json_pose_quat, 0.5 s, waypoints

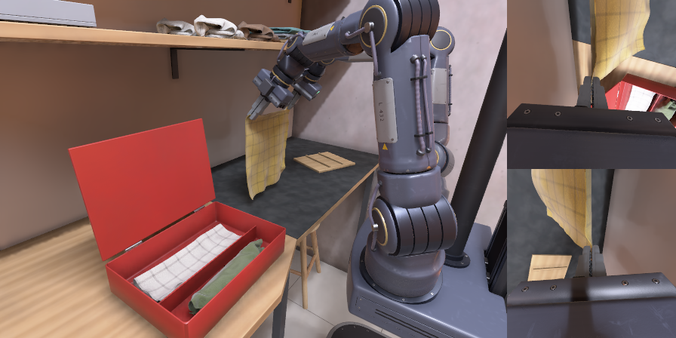R 523 -198 300, 56 -15 -81, 83 9 56, 2. L 524 35 301, 57 17 -81, -82 12 -56, 2. Base. Camera 56 736 471, 51 -77 -38, -83 -56 2
{"right": {"position": [0.523, -0.198, 0.300], "rotation": [0.267, 0.658, 0.688, 0.149], "gripper": 0.002}, "left": {"position": [0.524, 0.035, 0.301], "rotation": [0.279, -0.647, 0.696, -0.140], "gripper": 0.002}, "base": [0.000, 0.000, 0.000]}

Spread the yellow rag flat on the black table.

{"right": {"position": [0.564, -0.198, 0.288], "rotation": [0.307, 0.639, 0.680, 0.190], "gripper": 0.000}, "left": {"position": [0.565, 0.035, 0.288], "rotation": [0.318, -0.628, 0.687, -0.181], "gripper": 0.000}}
